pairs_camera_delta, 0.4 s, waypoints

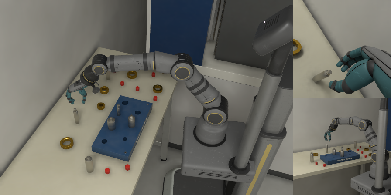R -288 15 1400, -1 72 69, -100 -3 1, 31, tips 13 17 105, 20 61 105, 5 61 105. Base. Camera 1118, 2 -72 -69

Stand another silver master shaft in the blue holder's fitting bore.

position x=-19 y=+14 z=+10 rotation rx=+0.0 ry=-0.4 rz=+0.4 grip=+1 thumb thumb_x=+0 thumb_y=+0 thumb_z=+0 index index_x=+0 index_y=-1 index_z=+0 middle middle_x=+0 middle_y=-1 middle_z=+0
